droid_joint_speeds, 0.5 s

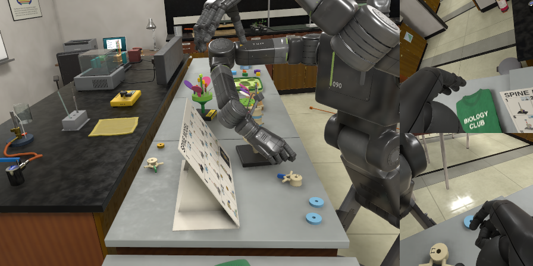R joints 91 32 -116 102 139 -58 -47, 266 -57 128, -54 -15 -83, -22 97 -3, 34, tips 16 13 110, 16 81 110, 6 44 74, -10 40 66, -21 39 60. L joints 109 6 -58 73 62 -112 56, 500 -4 522, 0 0 -100, -100 0 0, 96, tips 15 12 123, 21 -106 124, 4 -106 125, -13 -107 122, -28 -104 102. Torso joints 385. Base. Camera 868 685 638, -36 -84 -40, -90 42 -7

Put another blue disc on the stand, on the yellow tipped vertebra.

[-0.31, -0.65, 0.10, -0.55, -0.08, 0.07, -0.06, 0.65, 0.000, 0.000, 0.000, 0.000, 0.000, 0.000, 0.000, 0.000, 0.000, 0.000, 0.000, 0.000, 0.000, 0.000, 0.000, -0.01, 0.01, 0.00, 0.02, 0.00, 0.00, 0.01, 0.00, 0.000, 0.000, 0.000, 0.000, 0.000, 0.000, 0.000, 0.000, 0.000, 0.000, 0.000, 0.000, 0.000, 0.000, 0.000, 0.006, 0.000, 0.000, 0.000]
